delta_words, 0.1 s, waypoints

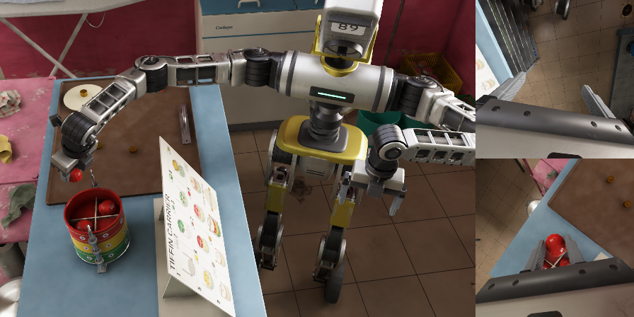R -406 965 854, -32 93 19, 51 0 86, 38. L 338 924 732, 0 100 0, 97 0 -26, 110. Base. Camera 1189, 2 73 69, 100 -3 0

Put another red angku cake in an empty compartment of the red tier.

R right 18 up 17 near 40 cw 4 close 1 L right 0
